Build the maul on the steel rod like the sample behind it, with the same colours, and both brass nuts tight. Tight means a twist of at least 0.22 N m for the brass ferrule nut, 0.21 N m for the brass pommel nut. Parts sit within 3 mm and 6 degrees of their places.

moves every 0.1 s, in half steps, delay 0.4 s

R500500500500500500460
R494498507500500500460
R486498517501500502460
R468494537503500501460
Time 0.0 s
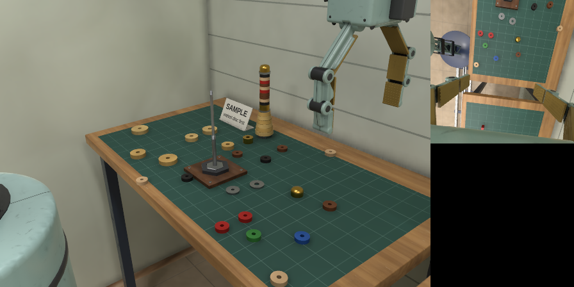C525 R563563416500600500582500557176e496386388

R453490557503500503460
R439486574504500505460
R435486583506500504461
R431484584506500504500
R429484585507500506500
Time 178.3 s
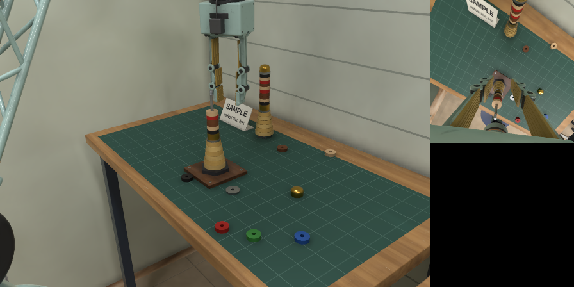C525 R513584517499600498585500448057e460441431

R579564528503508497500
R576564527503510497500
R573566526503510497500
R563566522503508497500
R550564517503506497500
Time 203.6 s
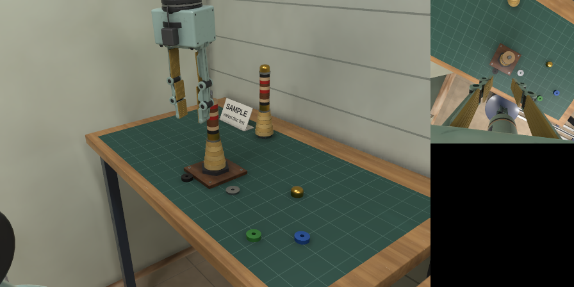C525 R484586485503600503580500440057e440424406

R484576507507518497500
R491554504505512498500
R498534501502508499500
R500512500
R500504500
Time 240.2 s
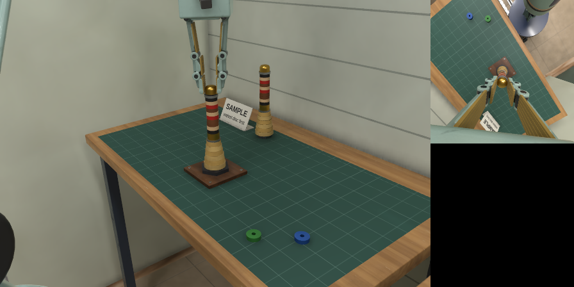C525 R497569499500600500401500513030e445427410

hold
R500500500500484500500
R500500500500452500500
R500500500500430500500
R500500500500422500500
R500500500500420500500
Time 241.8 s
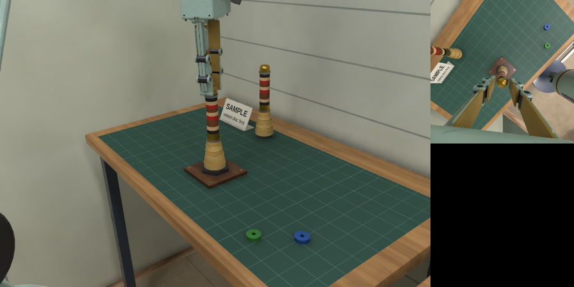C525 R497569499500600500478500403043e445427410

R500500500500420500500
R500498500500420500500
R500498500500422500500
R500500500500422500500
R500502500499420498500
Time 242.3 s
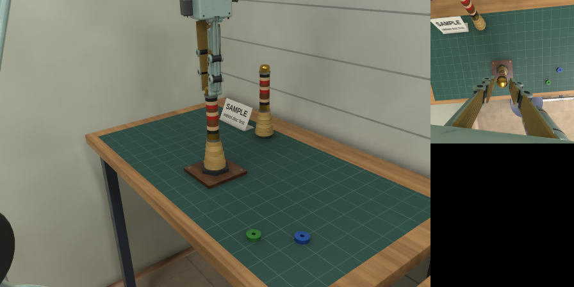C525 R497569499500600500552500414043e445427410

R500500500499420498500
R500500500500422500500
R500500500500422500500
R500500500500420500500
R500500500500420500500
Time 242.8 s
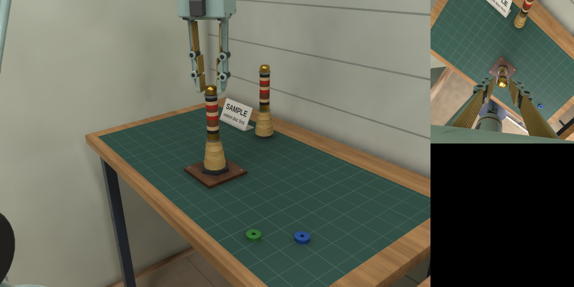C525 R497569499500600500597500475043e445427410

R500500500500420500500
R500500500500420500500
R500500500500420500500
R500500500500422500500
R500500500500422500500
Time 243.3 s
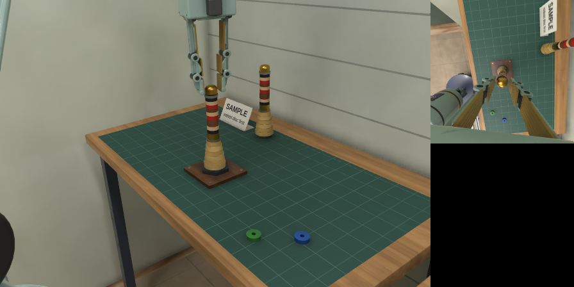C525 R497569499500600500587500549043e445427410

R500500500500420500500
R500500500500420500500
R500500500500422500500
R500500500500422500500
R500500500500420500500
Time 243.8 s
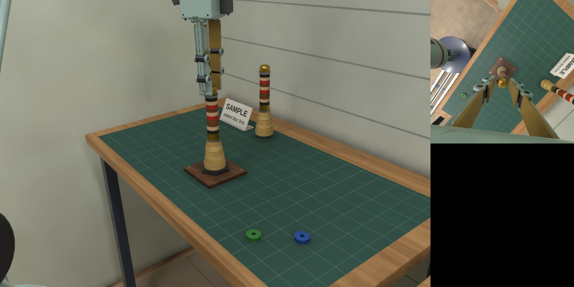C525 R497569499500600500528500596043e445427410

R500500500500422500500
R500500500500446500500
R500500500500478500500
hold
R500500500500500500475
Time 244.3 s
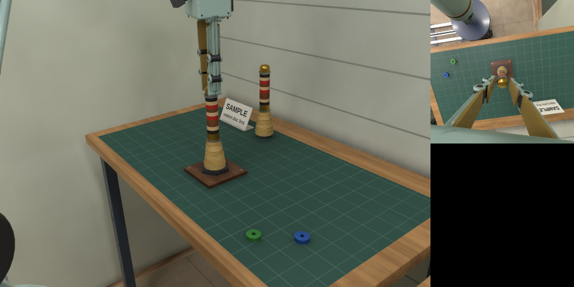C525 R497569499500600500447500585043e445427410

hold
hold
hold
hold
hold
R500500500500502500500
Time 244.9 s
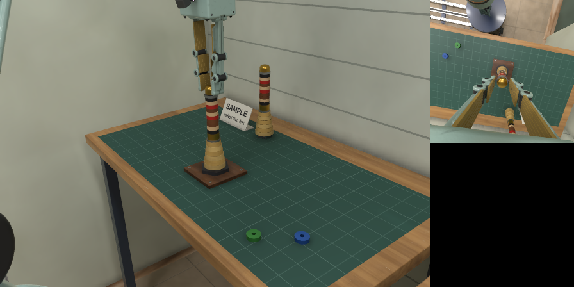C525 R497569499500600500439500579034e445427410

R500500500500526500500
R500502500500558500500
R500502500500574500500
R500502500500578500500
R500502500500580500500
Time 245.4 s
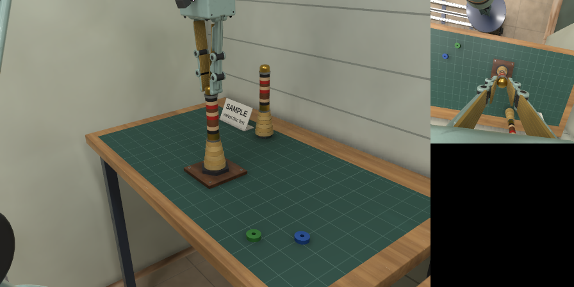C525 R497569499500600500441500581030e445427410

R500502500500580500500
R500502500500580500500
R500502500500580500500
R500502500500580500500
R500502500500580500500
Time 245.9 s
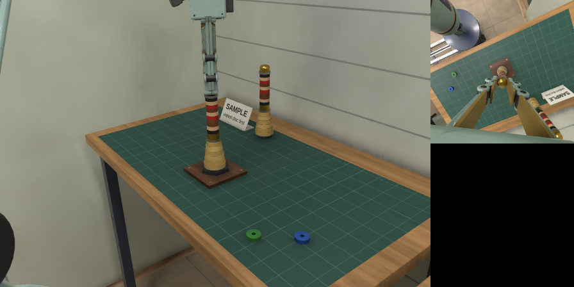C525 R497569499500600500510500600030e445427410

R500502500500580500500
R500502500500580500500
R500502500500580500500
R500502500500578500500
R500502500500580500500
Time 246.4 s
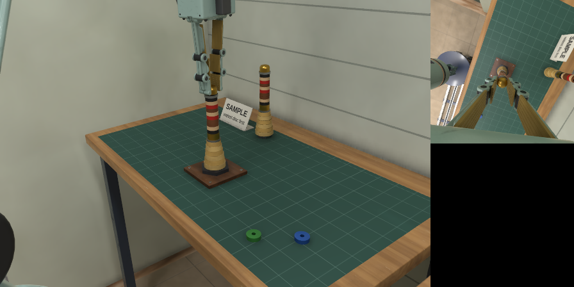C525 R497569499500600500576500565030e445427410

R500502500500580500500
R500502500500580500500
R500502500500580500500
R500502500500580500500
R500502500500578500500
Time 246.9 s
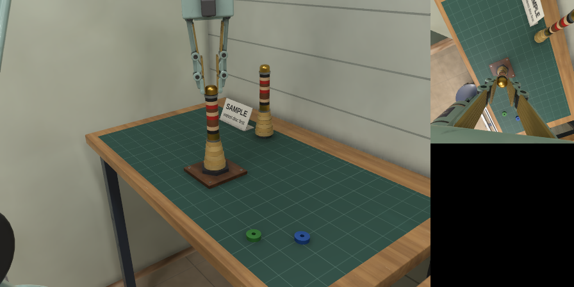C525 R497569499500600500600500493030e445427410

R500502500500578500500
R500502500500580500500
R500502500500580500500
R500502500500580500500
R500502500500580500500
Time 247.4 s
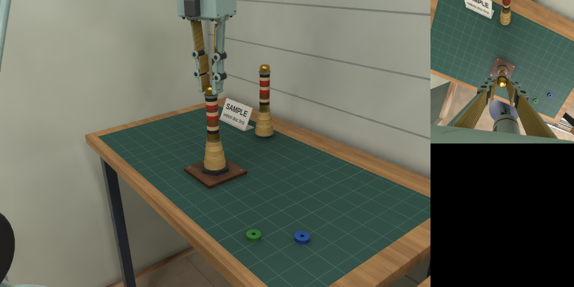C525 R497569499500600500561500421030e445427410

R500502500500580500500
R500502500500580500500
R500502500500578500500
R500502500500578500500
R500502500500580500500
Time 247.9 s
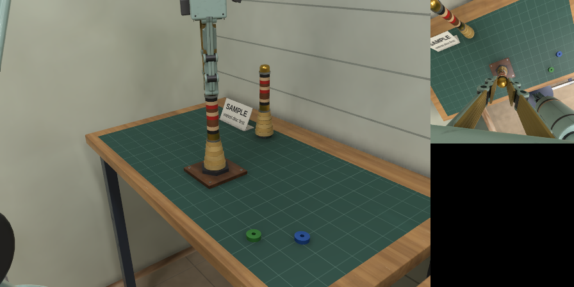C525 R497569499500600500496500400030e445427410

R500502500500580500500
R500502500500580500500
R500502500500580500500
R500502500500580500500
R500502500500580500500
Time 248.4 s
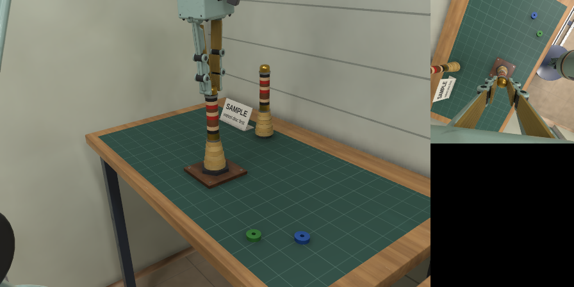C525 R497569499500600500428500431030e445427410

R500502500500574500500
R500500500500544500500
R500500500500514500500
hold
hold
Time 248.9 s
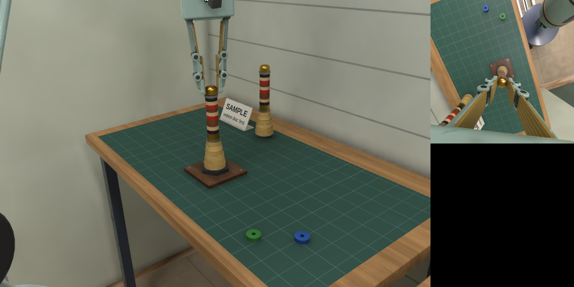C525 R497569499500600500400500500030e445427410

R500500500500500500513
hold
hold
hold
hold
hold
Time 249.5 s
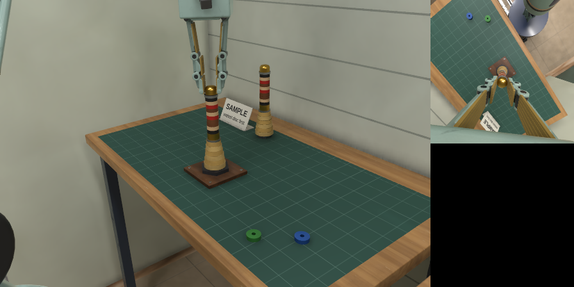C525 R497569499500600500401500513032e445427410

R500500500500482500500
R500500500500448500500
R500500500500426500500
R500500500500420500500
R500500500500420500500
R500500500500420500500
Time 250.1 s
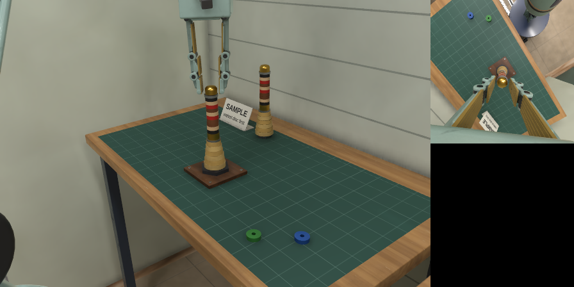C525 R497569499500600500400500495043e445427410

R500500500500420500500
R500500500500422500500
R500500500500422500500
R500500500500420500500
R500500500500420500500
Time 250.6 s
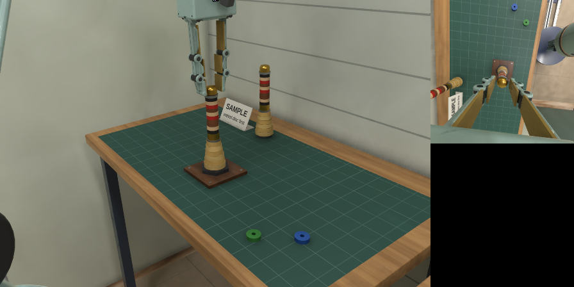C525 R497569499500600500432500427043e445427410

R500500500500420500500
R500500500500420500500
R500500500500422500500
R500500500500422500500
R500500500500420500500
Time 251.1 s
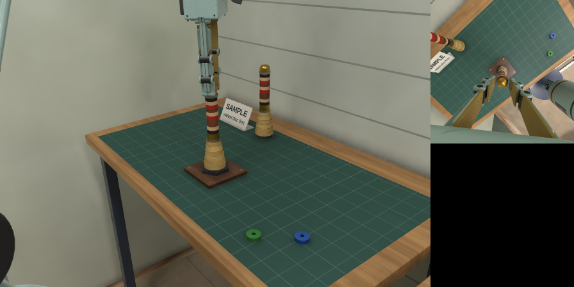C525 R497569499500600500502500400043e445427410

R500500500500420500500
R500500500500420500500
R500500500500420500500
R500500500500422500500
R500500500500422500500
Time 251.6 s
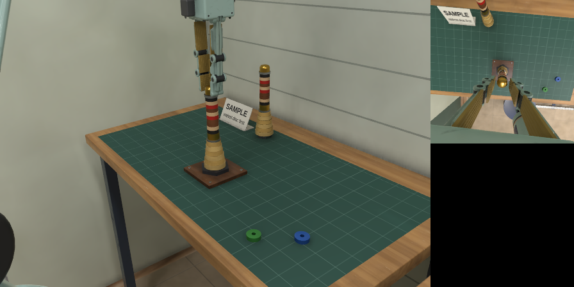C525 R497569499500600500565500424043e445427410

R500500500499420498500
R500500500499420498500
R500500500500420500500
R500500500500420500500
R500500500500422500500
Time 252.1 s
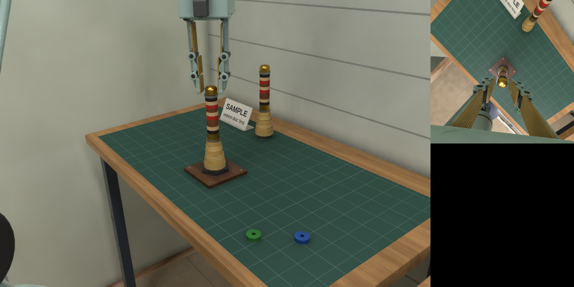C525 R497569499500600500600500499043e445427410

R500500500500422500500
R500500500500420500500
R500500500500420500500
R500500500500420500500
R500500500500420500500
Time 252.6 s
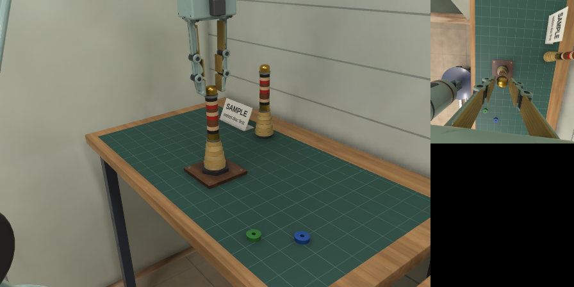C525 R497569499500600500578500563043e445427410

R500500500500422500500
R500500500500422500500
R500500500500420500500
R500500500500420500500
R500500500500424500500
